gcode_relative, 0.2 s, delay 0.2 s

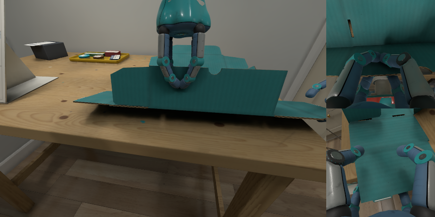R 442 -268 43, 1 82 -57, 44 -52 -73, 70, tips 0 -42 124, 41 0 124, 0 42 123, -42 0 123. L 400 22 99, -28 -4 -96, 69 -71 -17, 1, tips 0 6 121, 7 0 122, 0 -8 121, -7 0 122. Base. Head 9 33. Camera 166 14 195, 83 13 -55, 16 -99 0

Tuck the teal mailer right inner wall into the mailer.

T1 G91 G1 X3.2 Y0.4 Z0.3 A0.1 B-4.9 C3.5 S70.2
T2 G91 G1 X-8.5 Y-1.2 Z-18.1 A1.1 B-7.0 C0.0 S0.0
T2 M100 (ring) -1.1 0.0 1.2
